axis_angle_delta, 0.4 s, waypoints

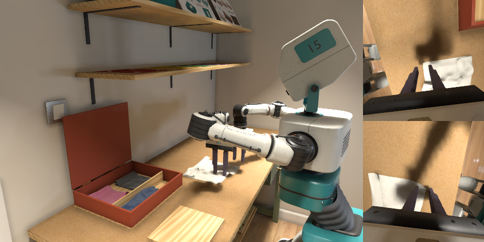R 411 -99 61, 0 -1 -100, -100 -10 0, 34. L 400 108 62, -1 0 -100, 99 17 -1, 35. Base. Camera -179 1092 596, 62 -75 -25, -77 -63 -1

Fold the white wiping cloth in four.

right position: 0.0 0.2 -1.1; rotation: 0.16 -0.07 -0.99 1.5
left position: 0.1 0.1 -1.1; rotation: -0.05 0.14 -0.99 0.1
base: 0.0 0.0 0.0
